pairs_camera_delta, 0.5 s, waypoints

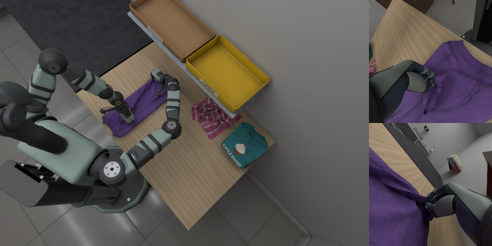R -179 -271 1264, -28 2 96, -58 -80 -15, 0, tips 14 40 100, 19 51 105, 3 49 104, -11 45 102. L -324 -25 1168, -32 5 95, -64 -75 -18, 0, tips 10 -40 101, 19 -46 105, 2 -48 106, -11 -41 102. Base. Camera 1963, 6 -32 -95

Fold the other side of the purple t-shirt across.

R: position x=+4 y=+3 z=-2 grip=+1 thumb thumb_x=-1 thumb_y=-8 thumb_z=+3 index index_x=-2 index_y=-1 index_z=-1 middle middle_x=+1 middle_y=+2 middle_z=+1 ring ring_x=+0 ring_y=+6 ring_z=+0 | L: position x=+1 y=+1 z=-2 grip=+4 thumb thumb_x=+3 thumb_y=+11 thumb_z=+3 index index_x=-1 index_y=-3 index_z=+0 middle middle_x=+1 middle_y=-1 middle_z=-1 ring ring_x=+0 ring_y=-7 ring_z=+1 | base forward=+0 left=+0 turn_left=+0.0
